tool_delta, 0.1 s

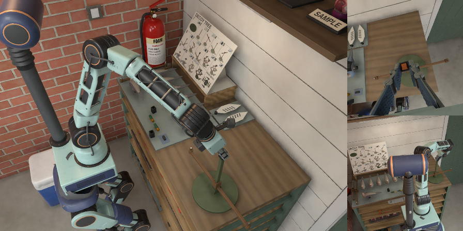R 174 807 597, 41 88 24, 49 0 -87, 21. Base. Camera 1092, 0 72 70, 100 0 0

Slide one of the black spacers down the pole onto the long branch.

R478500539500500500479 B500500500
